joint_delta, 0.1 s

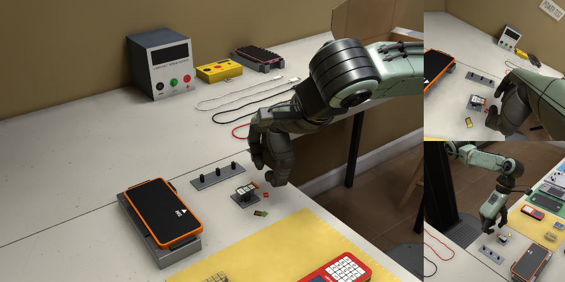R joints 1 12 89 -37 -97 95, 571 -134 38, 14 -1 -99, -17 -99 -2, 11, tips 22 35 129, 23 77 130, 8 53 89, -13 48 79. Torso joints 738. Camera 893 336 461, -36 -77 -52, -89 46 -6

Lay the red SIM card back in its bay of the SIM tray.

R486519463488461586499t500500500i500500500m500500499r500500499
